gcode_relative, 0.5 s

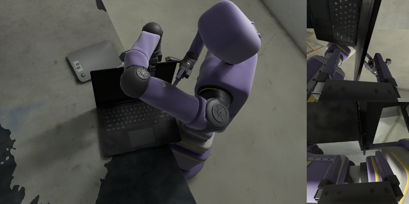R 179 -126 11, 16 99 1, 1 1 -100, 68. L 297 -1 203, -10 14 -98, 56 -81 -18, 68. Camera 200 483 951, 4 -44 -90, -92 -36 14

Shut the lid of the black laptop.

T1 G91 G1 X0.1 Y0.0 Z0.0
T2 G91 G1 X-21.5 Y34.2 Z8.3 A0.1 B1.8 C0.5 S68.0
